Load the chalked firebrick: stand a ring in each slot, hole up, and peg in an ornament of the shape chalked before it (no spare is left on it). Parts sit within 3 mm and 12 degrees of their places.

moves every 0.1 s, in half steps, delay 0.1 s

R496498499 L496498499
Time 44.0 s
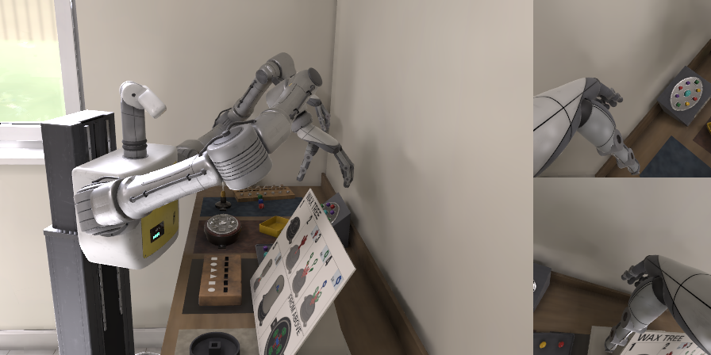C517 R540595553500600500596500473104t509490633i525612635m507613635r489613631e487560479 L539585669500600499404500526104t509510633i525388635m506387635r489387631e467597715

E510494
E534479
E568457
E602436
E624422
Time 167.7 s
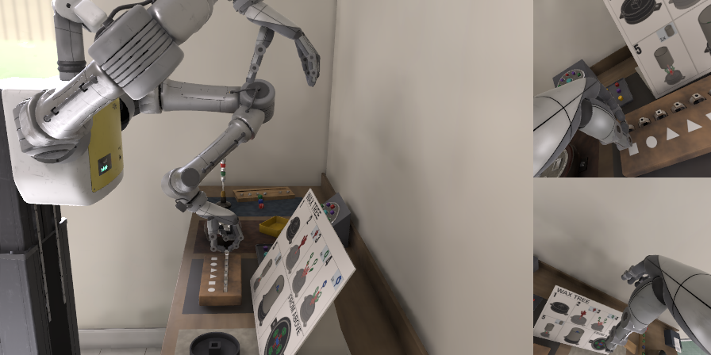C517 R508525501500600500600500493104t509490633i525612635m507613635r489613631e452509430 L477650558512599490402511484000t518461622i519439624m507453576r489457568e494553605

hold
L497500501
hold
hold
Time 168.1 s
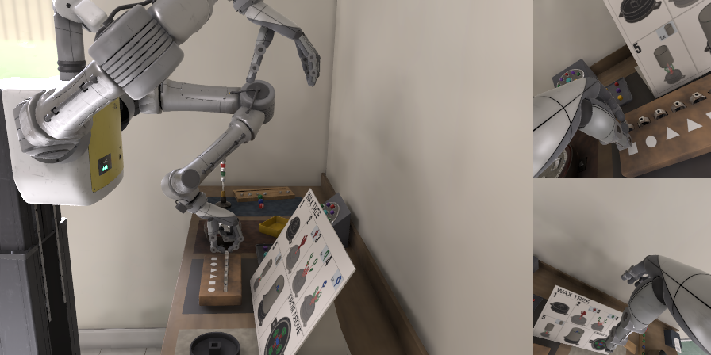C517 R508525502500600500600500493104t509490633i525612635m507613635r489613631e452509430 L477651558512599490402511484000t518461622i519439624m507453576r489457568e494554605

hold
Li500501500
L499500502t500501500i500501500
Li500499500
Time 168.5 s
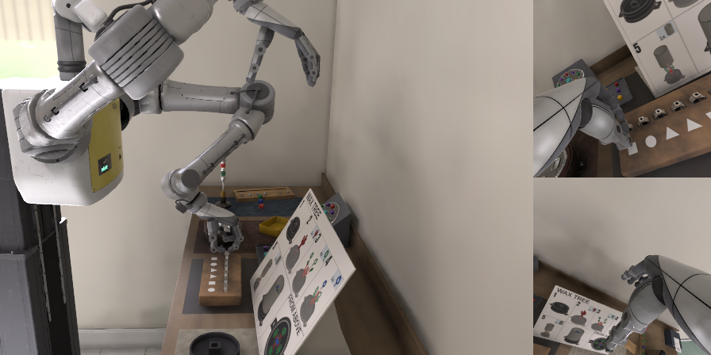C517 R508525502500600500600500493104t509490633i525612635m507613635r489613631e452509430 L477651558512599490402511484000t518461622i519439624m507453576r489457568e494554605

L498494504
L496484503t500502500i500497500
L497472505t499505500i499494500m500500502r500500502
L501460519500492500500t499507500i499492500
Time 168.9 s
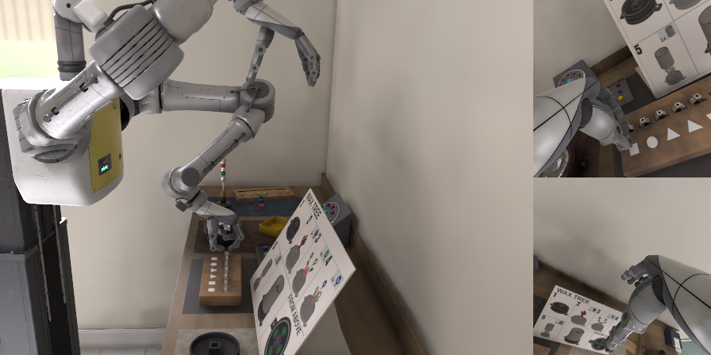C517 R508525502500600500600500493104t509490633i525612635m507613635r489613631e452509430 L477648558512599490402511484003t517464622i519435624m507453577r489457569e494552605

L507454539500484500500m500500502r500500502
L511460562500474500500m500500502
L514472582503466499500
L516484591503462499500
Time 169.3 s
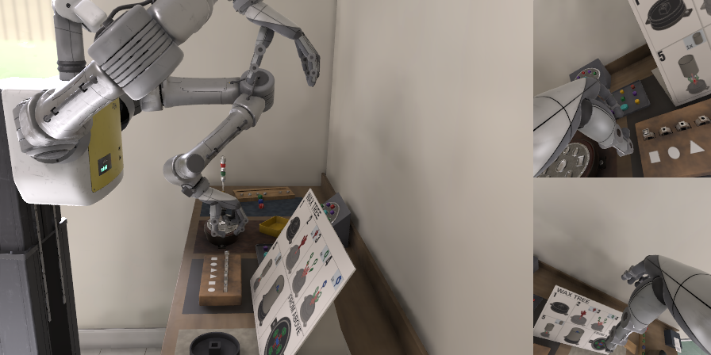C517 R508525501500600500600500493104t509490633i525612635m507613635r489613631e452509430 L479640569514599493406511468011t516469622i518429624m507453580r489457571e494545616

L516492594502462501500
L516496594502462501500
L517498592504460502500
L517498592504460500500
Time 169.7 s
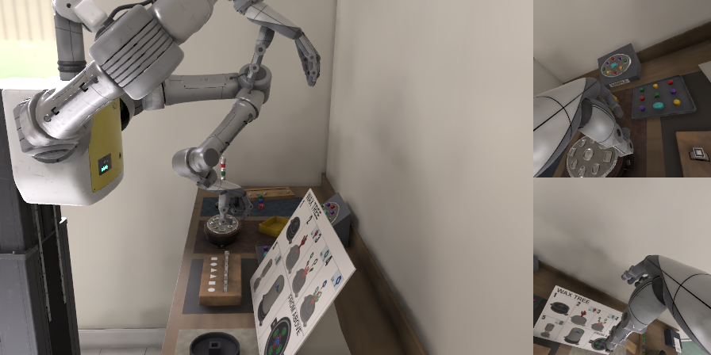C517 R508525502500600500600500493104t509490633i525612635m507613635r489613631e452509430 L483639589514599498418511443011t516469622i518429624m507453580r489457571e490543633

L517500592503460499500
L516500594502462501500
L517498592502462501500
L517498592502460501500
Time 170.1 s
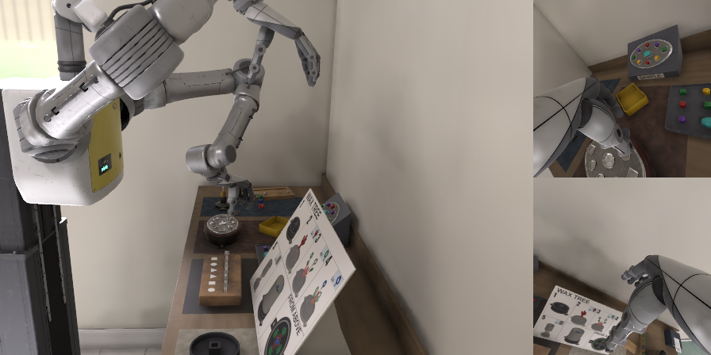C517 R508525502500600500600500493104t509490633i525612635m507613635r489613631e452509430 L487639608514599503437511423011t516469622i518429624m507453580r489457571e483541650

L517498592504460502500e461484563
L517498592504462502500e459480562
L518498591502462501500e456484558
L517498592502462501500e454486557
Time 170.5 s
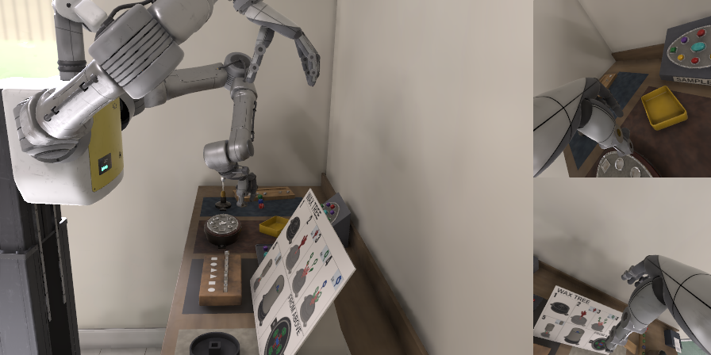C517 R508525502500600500600500493104t509490633i525612635m507613635r489613631e452509430 L491639627511599507460511409011t516469622i518429624m507453580r489457571e474537663

L517498592502460501500
L517498592502460501500
L518498591502462501500
L518498591502462501500
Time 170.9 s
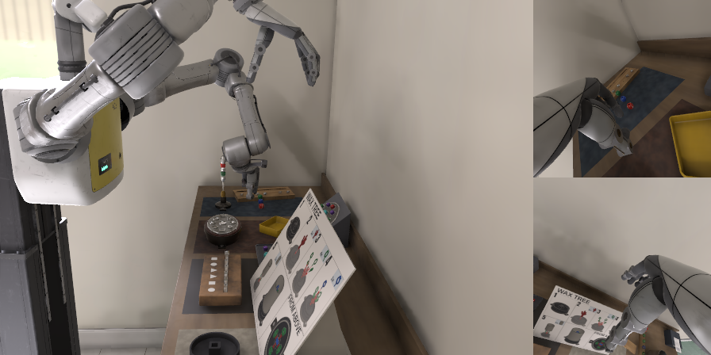C517 R508525502500600500600500493104t509490633i525612635m507613635r489613631e452509430 L495639646507599510487511402011t516469622i518429624m507453580r489457571e465536674

L518498591502462501500
L517498592501462503500
L517498592501462503500
L517498592500460500500
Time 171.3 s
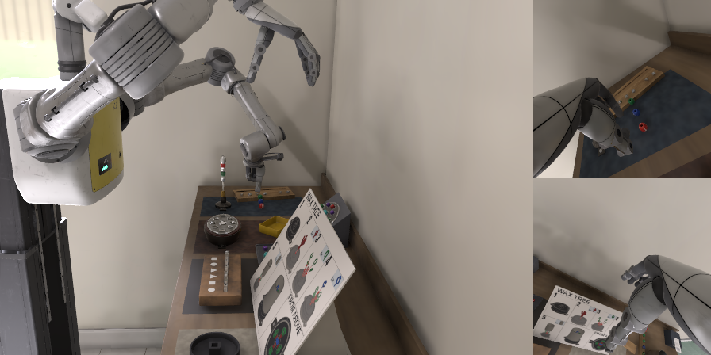C517 R508525502500600500600500493104t509490633i525612635m507613635r489613631e452509430 L499639666502599512514512402011t516469622i518429624m507453580r489457571e458536680

L518498591500460500500e488504510
L518500591502462501500
L518504591502462501500
L518518591500462500500
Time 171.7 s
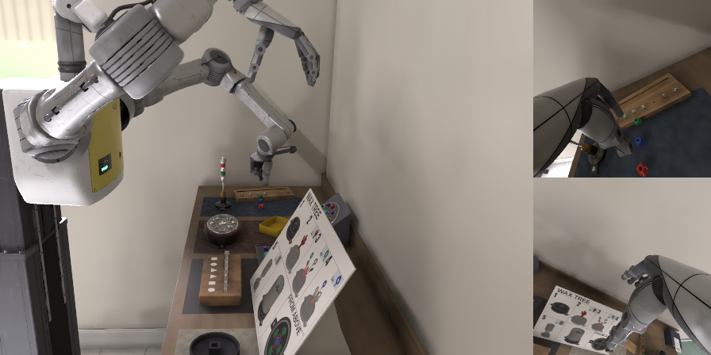C517 R508525502500600500600500493104t509490633i525612635m507613635r489613631e452509430 L502640685498599512541512409011t516469622i518429624m507453580r489457571e455537682

L516532587500464500500
L511546569500472500500
L507554547502482501500
L504550522501490498500
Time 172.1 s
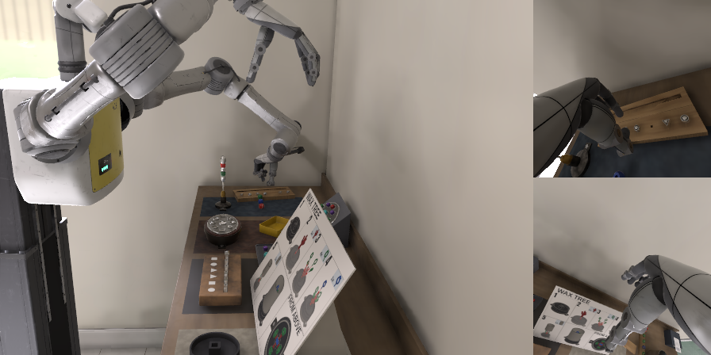C517 R508525502500600500600500493104t509490633i525612635m507613635r489613631e452509430 L505649700495599511559512420011t516469622i518429624m507453580r489457571e458547681

L500538504501496498500
L496518498
hold
L498498499
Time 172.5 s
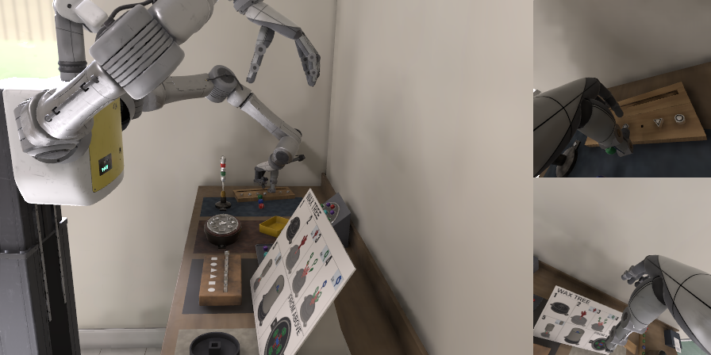C517 R508525502500600500600500493104t509490633i525612635m507613635r489613631e452509430 L506654701495599511560512421011t516469622i518429624m507453580r489457571e460550680

hold
hold
hold
hold
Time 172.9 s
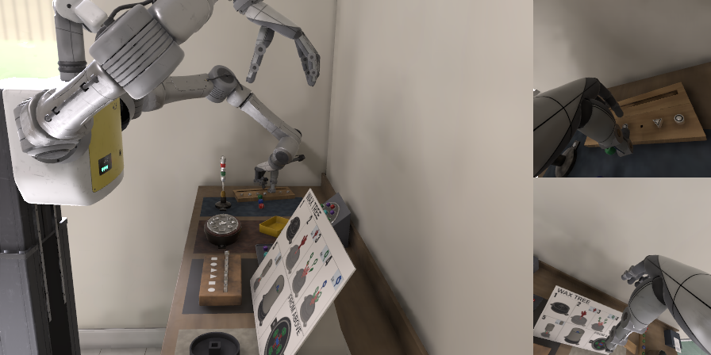C517 R508525502500600500600500493104t509490633i525612635m507613635r489613631e452509430 L506655701495599511560512421011t516469622i518429624m507453580r489457571e460551680

L497494496
L497494494
hold
hold
hold
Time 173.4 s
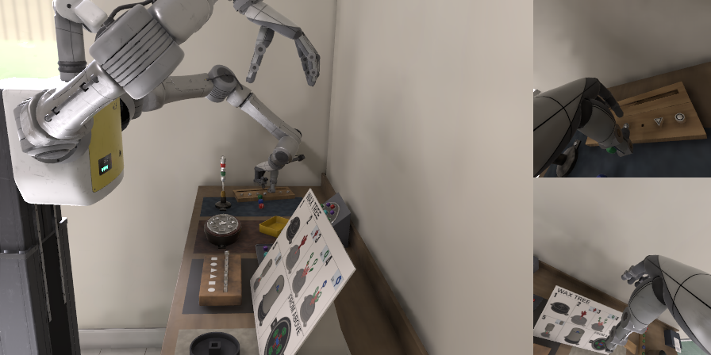C517 R508525502500600500600500493104t509490633i525612635m507613635r489613631e452509430 L506654700495599511560512421011t516469622i518429624m507453580r489457571e460550680

L498502499
L497506501
L497508501
L496508498
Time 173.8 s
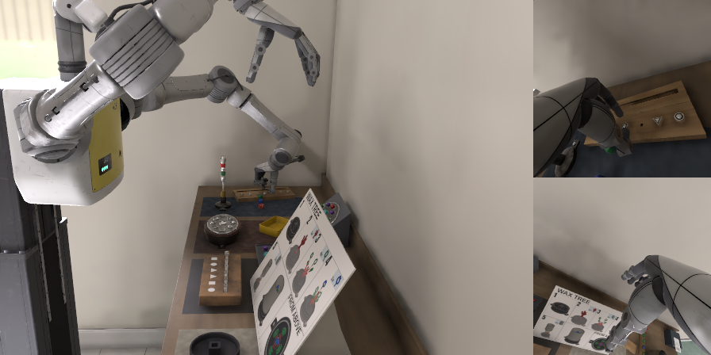C517 R508525502500600500600500493104t509490633i525612635m507613635r489613631e452509430 L506656701495599511560512421011t516469622i518429624m507453580r489457571e460551680

L497508496
hold
L498500499
L498498499
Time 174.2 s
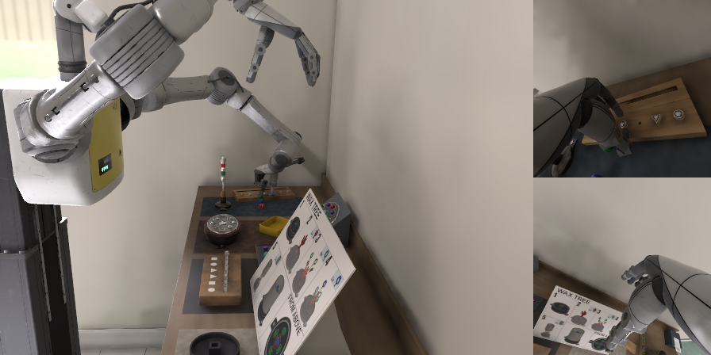C517 R508525502500600500600500493104t509490633i525612635m507613635r489613631e452509430 L506657701495599511560512421011t516469622i518429624m507453580r489457571e461552680

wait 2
Lt500497500i500504500
Lt501495500i501505500
Li501505500
Lt501495500i501505500
Lt501495500i500505500
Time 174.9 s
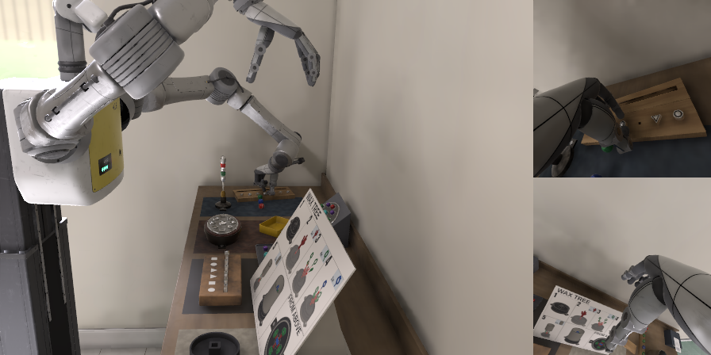C517 R508525502500600500600500493104t509490633i525612635m507613635r489613631e452509430 L506657701495599511560512421004t517464622i519435624m507453580r489457571e461552680

Lt501495500i500505500
Lt501495500i500505500
Lt500499500i500502499
Lt500499499i501503498m500500499r500500499
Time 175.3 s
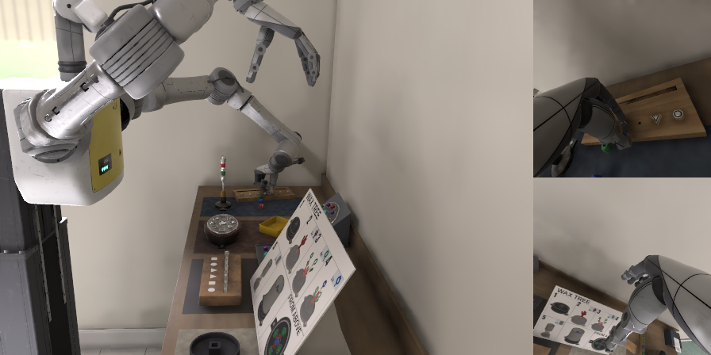C517 R508525502500600500600500493104t509490633i525612635m507613635r489613631e452509430 L506657701495599511560512421000t518460623i519438625m507453580r489457571e461552680

Lm500500497r500500498
Lt500498499
Li500502499r500499498
hold
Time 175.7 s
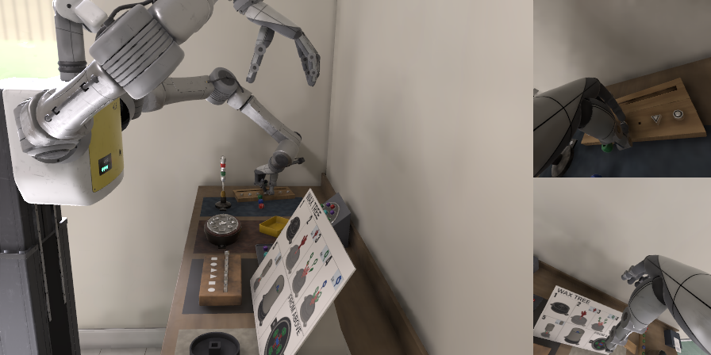C517 R508525502500600500600500493104t509490633i525612635m507613635r489613631e452509430 L506657701495599511560512421000t518461622i519439624m507453577r489456569e461552680

hold
hold
hold
L496494498
hold
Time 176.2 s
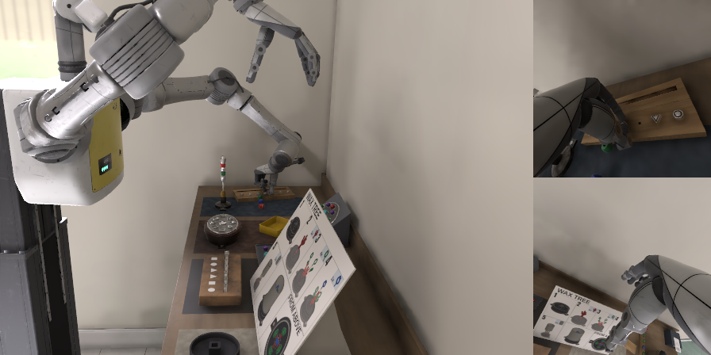C517 R508525502500600500600500493104t509490633i525612635m507613635r489613631e452509430 L506657701495599511560512421000t518461622i519439624m507453577r489456568e460552680

L498492499
L499492497
L499486497
L497478496
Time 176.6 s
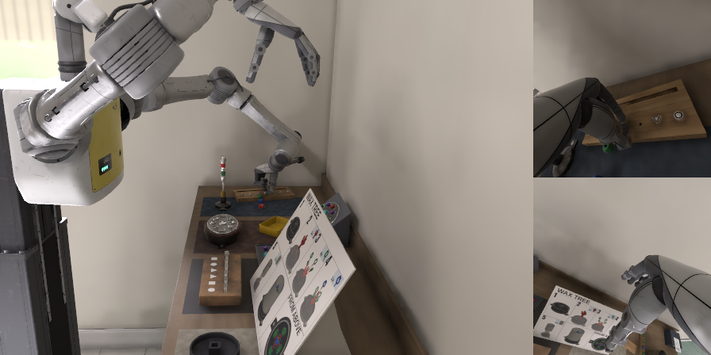C517 R508525502500600500600500493104t509490633i525612635m507613635r489613631e452509430 L506656701495599511560512421000t518461622i519439624m507453577r489456568e460551680

L496462495
L495448488500504500500
L492440469500512500500
L487440446500520500500
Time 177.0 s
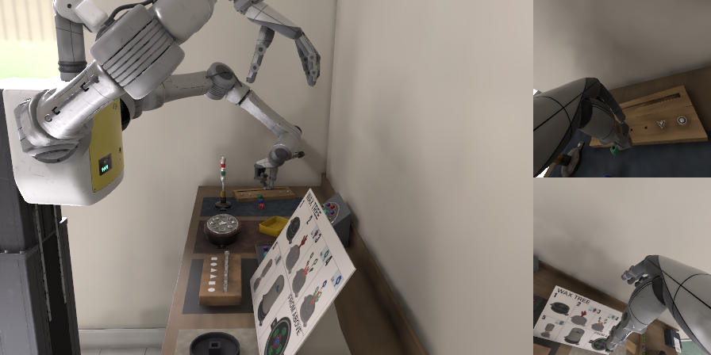C517 R508525502500600500600500493104t509490633i525612635m507613635r489613631e452509430 L505648699495599511558512420000t518461622i519439624m507453577r489456568e457545682

L484450422500528500500e495452497
L481464407500534500500e502460492
L479478397499538502500e507476490
L478490394497540501500e514488487
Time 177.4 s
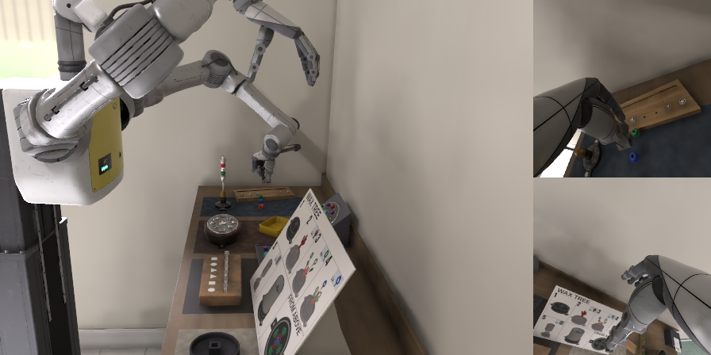C517 R508525502500600500600500493104t509490633i525612635m507613635r489613631e452509430 L502640683499599512540511409000t518461622i519439624m507453577r489456568e456536682

L478496394497540501500
L476498395497540501500
L477498396498540499500
L478498394498540499500
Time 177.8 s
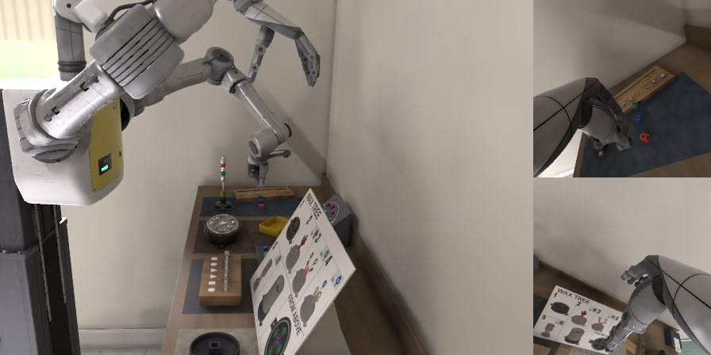C517 R508525502500600500600500493104t509490633i525612635m507613635r489613631e452509430 L498639661502599511513510401000t518461622i519439624m507453577r489456568e460535678

L478498394497540501500
L478498396499538502500
L478498396497538501500e552506444
L478498396497540501500e554504436
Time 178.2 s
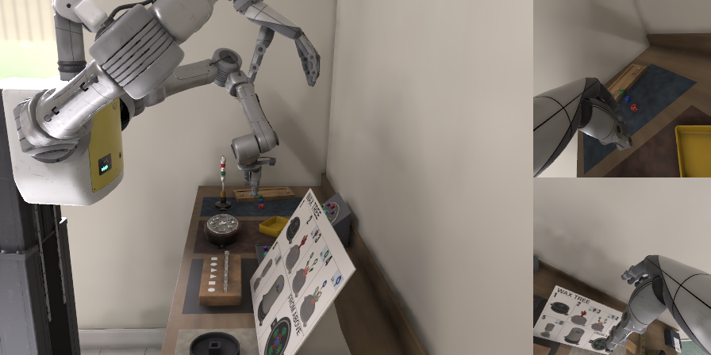C517 R508525502500600500600500493104t509490633i525612635m507613635r489613631e452509430 L494639640504599509485510402000t518461622i519439624m507453577r489456568e470536669

L478498396497540501500
L478500396497540501500
L479500397497540501500
L479498397497540501500
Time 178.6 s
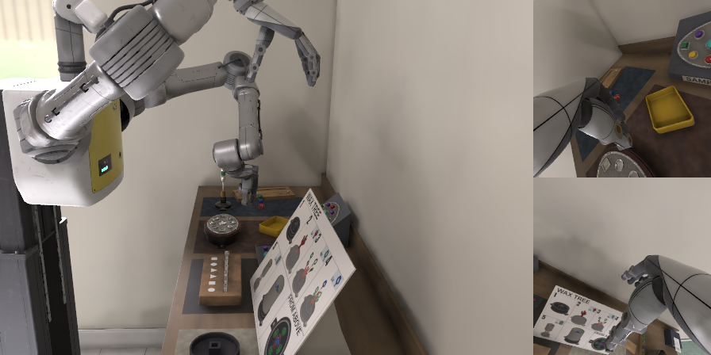C517 R508525502500600500600500493104t509490633i525612635m507613635r489613631e452509430 L490639618506600506457508410000t518461622i519439624m507453577r489456568e480538655

L478498396497540501500
L478498396497540501500
L478500399497540501500
L479500397497540501500
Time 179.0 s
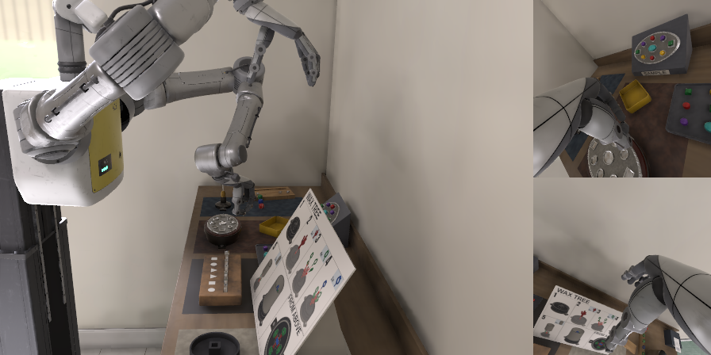C517 R508525502500600500600500493104t509490633i525612635m507613635r489613631e452509430 L486639597507600504433507426000t518461622i519439624m507453577r489456568e489541637

L479498397497540501500
L478498399499540502500e520500405
L478500399497540501500
L478500399497540501500
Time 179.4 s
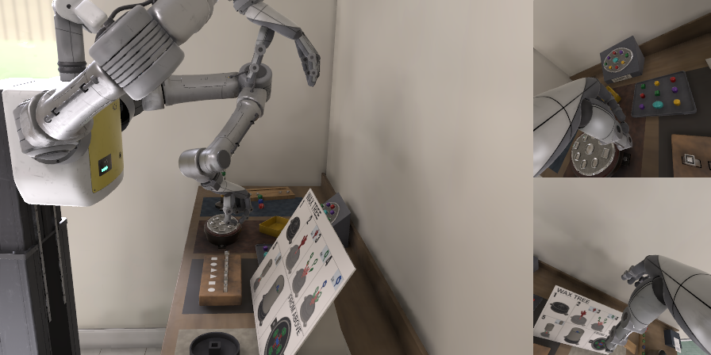C517 R508525502500600500600500493104t509490633i525612635m507613635r489613631e452509430 L482639575507600501415506448000t518461622i519439624m507453577r489456568e493542617

L479502406497536501500
L482504414497534501500
L484510426497530501500
L488514442499524502500
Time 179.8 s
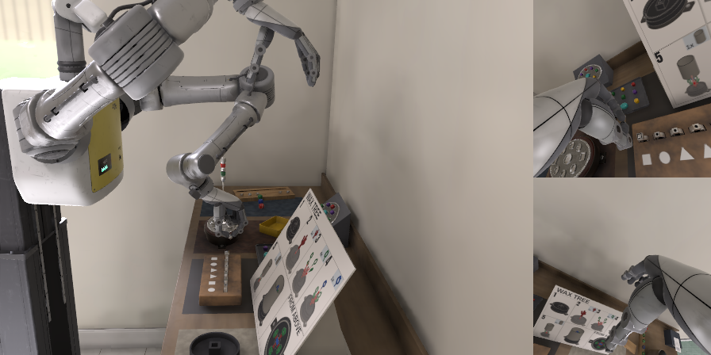C517 R508525501500600500600500493104t509490633i525612635m507613635r489613631e452509430 L479640556506600499405505471000t518461622i519439624m507453577r489456568e494544602

L492518464500516500500
L494520481498508499500
hold
L497504501
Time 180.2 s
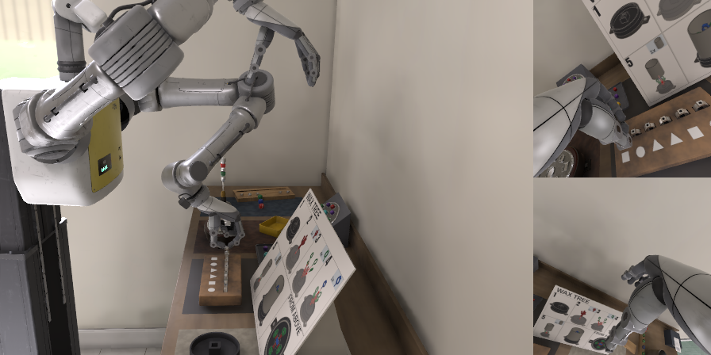C517 R508525501500600500600500493104t509490633i525612635m507613635r489613631e452509430 L477644548506600498402505480000t518461622i519439624m507453577r489456568e494546597

hold
hold
hold
hold
L500500504
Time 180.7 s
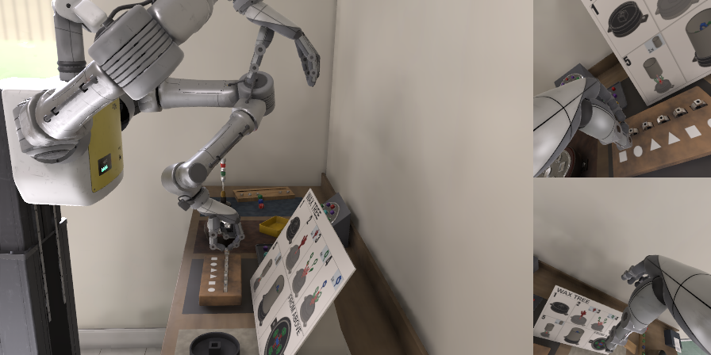C517 R508525501500600500600500493104t509490633i525612635m507613635r489613631e452509430 L477644549506600498402505480000t518461622i519439624m507453577r489456568e494547597

hold
hold
L498500504
hold
hold
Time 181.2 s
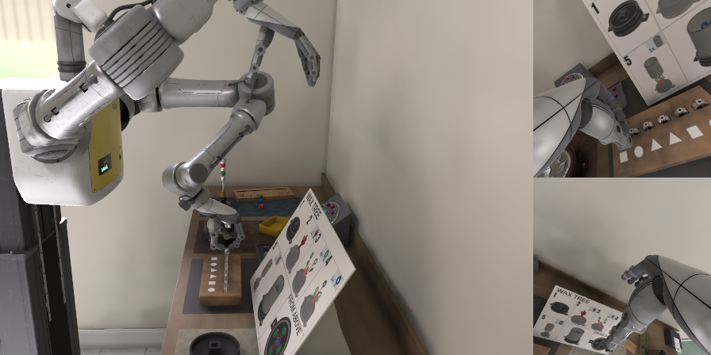C517 R508525501500600500600500493104t509490633i525612635m507613635r489613631e452509430 L478645549506600498402505480000t518461622i519439624m507453577r489456568e494547598

L497512501503500504500
L496524498504500505500
L498524499
L499514502
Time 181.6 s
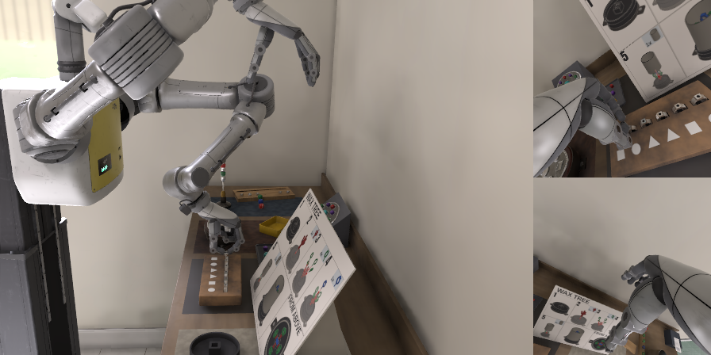C517 R508525501500600500600500493104t509490633i525612635m507613635r489613631e452509430 L477648549503600500402503480000t518461622i519439624m507453577r489456568e494549597

L498508504
L496506503
L497504501
L497504501
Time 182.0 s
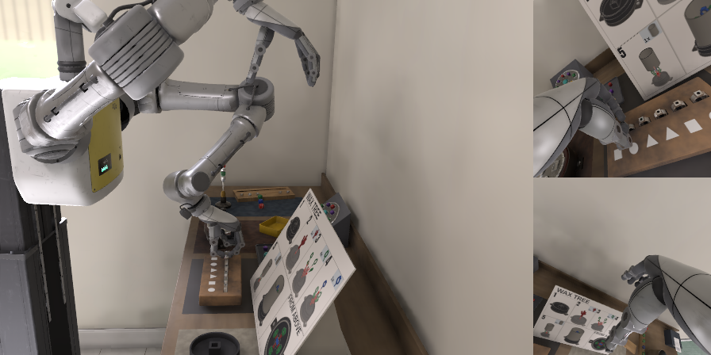C517 R508525502500600500600500493104t509490633i525612635m507613635r489613631e452509430 L477650549504600500402503480000t518461622i519439624m507453577r489456568e494551596

hold
L499502502
hold
hold
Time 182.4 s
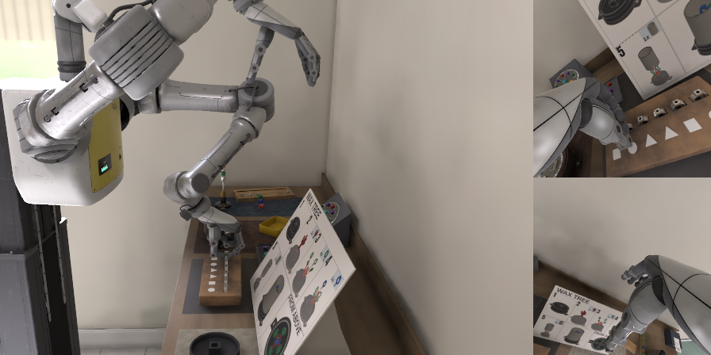C517 R508525501500600500600500493104t509490633i525612635m507613635r489613631e452509430 L477651549504600500402503480000t518461622i519439624m507453577r489456568e494551596

hold
L497500501t500499500i500501500
Lt500499500i500501500
Lt500501500i500499500
L499494502
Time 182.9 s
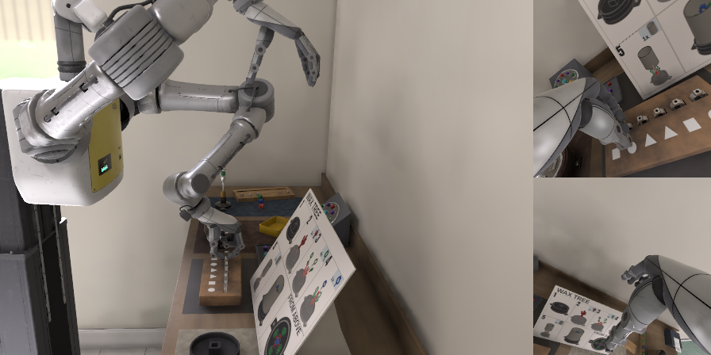C517 R508525501500600500600500493104t509490633i525612635m507613635r489613631e452509430 L477651549504600500402503480000t518461623i519438624m507453577r489456568e494551596

L498484504t500502500i500498500
L499472506t499504500i499495500m500500501r500500501
L505460521500494500500t499507500i499493500m500500502r500501502
L514454543500486500500i499494500r500501503
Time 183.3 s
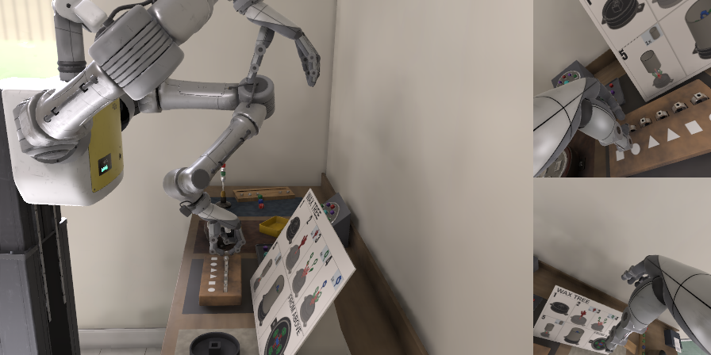C517 R508525501500600500600500493104t509490633i525612635m507613635r489613631e452509430 L478646550504600500402503479006t517466623i518433624m507453578r489456569e494547598

L522458570501476498500m499500502
L528470593501468498500
L531484606501464498500i500499499
L530492612501462498500
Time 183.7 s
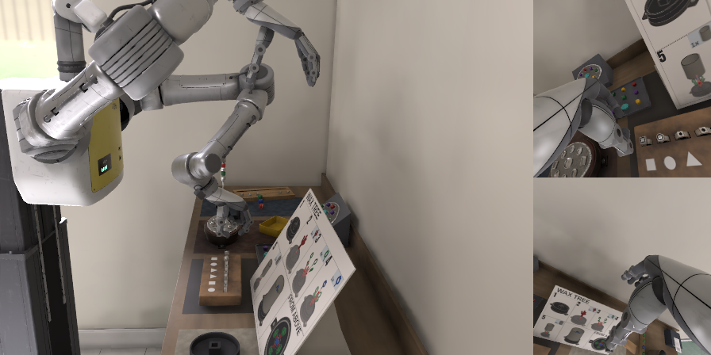C517 R508525502500600500600500493104t509490633i525612635m507613635r489613631e452509430 L483639567505600500409504460011t516469623i518430624m506453580r489457571e493541615

L527498613501460498500
L525498612503460499500
L522498613504460497500
L522498613504462497500
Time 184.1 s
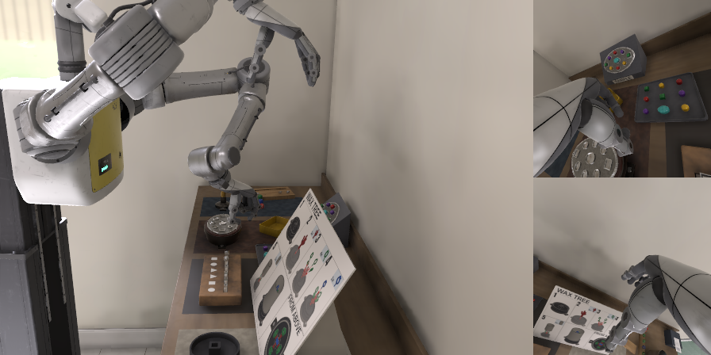C517 R508525502500600500600500493104t509490633i525612635m507613635r489613631e452509430 L489639590505600502424505436011t516469623i518429623m506453580r489457571e489539635

L518500613502462496500
L516500612503460499500
L513498613503460499500
L512498612503460499500e453486573
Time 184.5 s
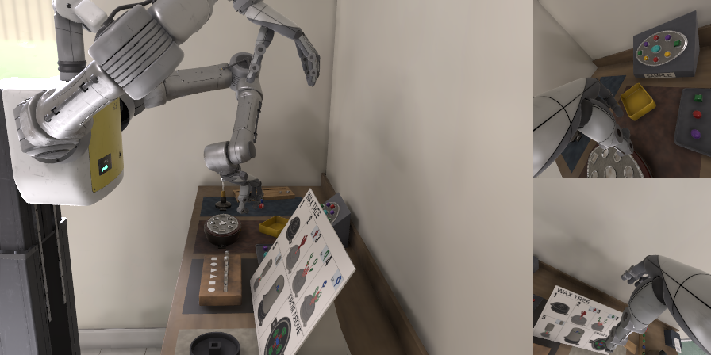C517 R508525502500600500600500493104t509490633i525612635m507613635r489613631e452509430 L493639614505600505444507417012t516469623i518429623m506453580r489457571e480537655

L509498613504462497500
L507498612504462497500
L504498613503460499500
L503498612503460499500
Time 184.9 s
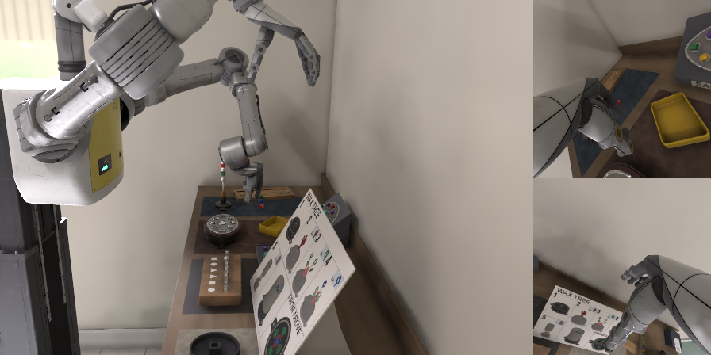C517 R508525502500600500600500493104t509490633i525612635m507613635r489613631e452509430 L495639637504600507469508405012t516469623i518429623m506453580r489457571e469534669

L500498613503462499500
L497498614503462499500
L493498613503462499500e449494541
L493498613503462499500e456494533
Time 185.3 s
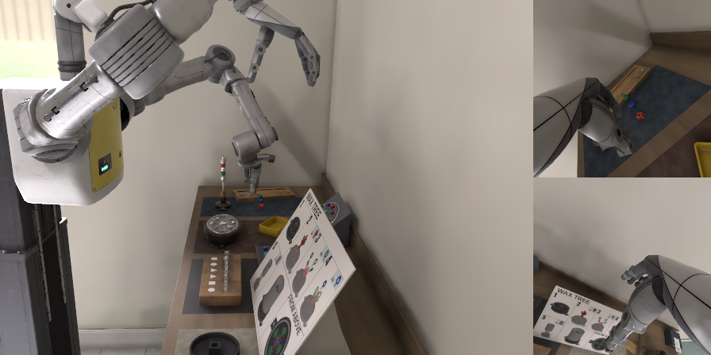C517 R508525502500600500600500493104t509490633i525612635m507613635r489613631e452509430 L494639661502600509497509400012t516469623i518429623m506453580r489457571e457533680

L491500613503462499500
L489504612504460500500
L487516608504462500500
L486530601503466499500
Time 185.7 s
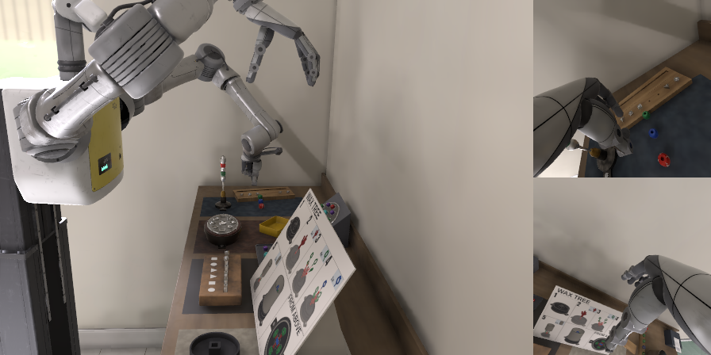C517 R508525502500600500600500493104t509490633i525612635m507613635r489613631e452509430 L493641684499599511524511404012t516469623i518429623m506453580r489457571e448534686

L486546579503474499500
L489554551503482499500
L492550523
L496538507
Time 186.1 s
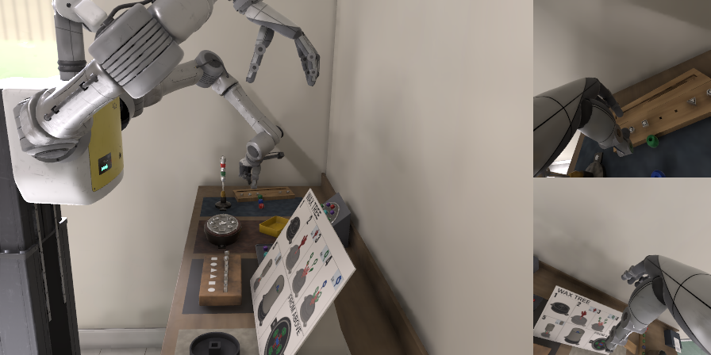C517 R508525502500600500600500493104t509490633i525612635m507613635r489613631e452509430 L491652697497599512537512408012t516469623i518429623m506453580r489457571e449540687

L498518499501500498500
L499504497
hold
L496498498500500500500
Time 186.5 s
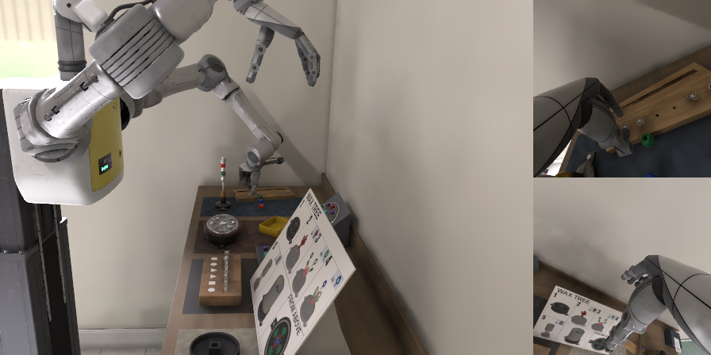C517 R508525502500600500600500493104t509490633i525612635m507613635r489613631e452509430 L491654697498599512538512408012t516469623i518429623m506453580r489457571e450542687

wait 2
L500496496
L498496495
L498496495
hold
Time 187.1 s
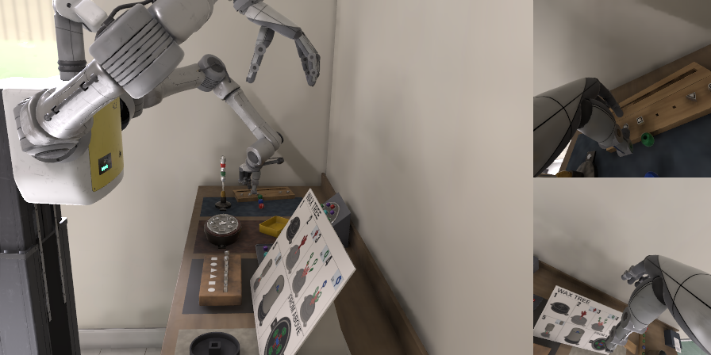C517 R508525502500600500600500493104t509490633i525612635m507613635r489613631e452509430 L491654697498599512538512408012t516469623i518429623m506453580r489457571e450542687

hold
L498502499
L497508501
L496510500
